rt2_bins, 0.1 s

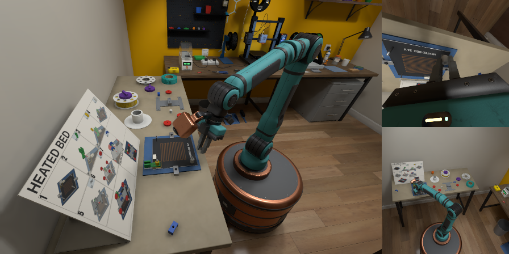R 425 397 72, 22 25 -94, -74 67 1, 15. Camera 424 906 563, 8 -79 -61, -99 -14 6

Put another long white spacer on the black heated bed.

0 140 111 130 128 128 125 234
